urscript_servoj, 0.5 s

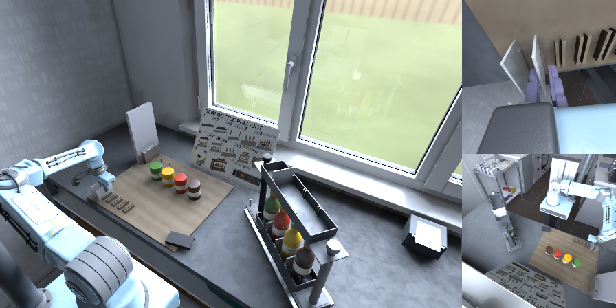R joints -95 83 -75 87 56 90 -17, 368 495 66, 0 0 -100, 1 -100 0, 14. Torso joints 588. Base. Camera -81 -438 886, 69 43 -58, 54 -84 1
servoj([-1.6516, 1.4568, -1.3055, 1.5188, 0.9755, 1.5680, -0.3027])
rq_move(205)
set_torso([0.588])
set_base([0.000, 0.000, 0.0000])

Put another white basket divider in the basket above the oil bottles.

servoj([-1.6518, 1.4572, -1.3048, 1.5199, 0.9765, 1.5670, -0.3034])
rq_move(255)
